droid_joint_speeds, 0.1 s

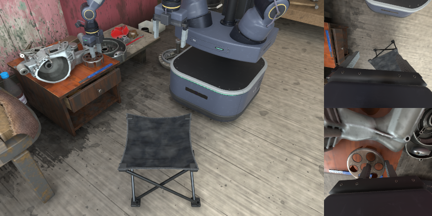R joints 22 51 -20 78 -1 41 44, 477 -482 135, 0 0 -100, -97 -23 0, 41. L joints -41 43 -11 85 -7 63 41, 451 -36 348, -3 -5 -100, -9 99 -5, 110. Torso joints 88. Camera 1150 461 773, -59 -45 -68, -61 79 0

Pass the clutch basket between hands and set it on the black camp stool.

[-0.14, -0.25, 0.05, 0.10, -0.15, 0.15, -0.27, 0.71, 0.23, 0.13, 0.04, -0.09, 0.39, -0.15, 0.23, 0.00, 0.000]
